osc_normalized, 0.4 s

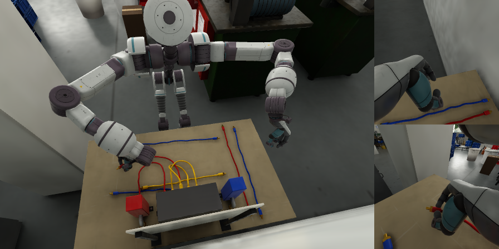R 626 -374 41, 23 -45 -87, -90 -43 -1, 1, tips 24 41 133, 27 71 135, 9 55 83. L 732 474 201, 49 -36 -80, 0 -91 41, 16, tips 24 -32 134, 25 -84 135, 9 -55 93. Base. Camera 1073 -98 1069, -54 13 -83, 19 98 3

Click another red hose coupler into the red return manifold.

[0.302, 0.247, 0.285, 0.066, -0.040, 0.658, 1.00, 0.000, 0.000, 0.000, 0.000, 0.000, 0.000, 0.000, 0.000, -0.020, 0.000, 0.000, 0.000, 0.000, 0.000, 0.000, 0.72, 0.000, 0.000, 0.000, 0.000, 0.000, 0.000, 0.000, 0.000, 0.000, 0.000, 0.000, 0.000]
